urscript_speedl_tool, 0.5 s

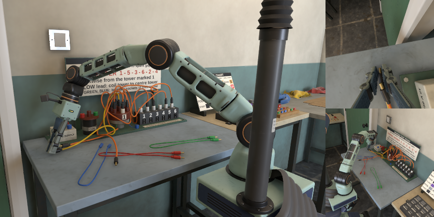R -402 362 870, -31 91 -26, -65 -1 76, 13. Base. Camera 387, 0 23 97, 100 -2 0

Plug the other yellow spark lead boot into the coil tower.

speedl(in_tool([-0.002, -0.067, -0.002, 0.15, 0.01, -0.30]), a=5)
rq_move(198)
set_base([0.000, 0.000, 0.000])
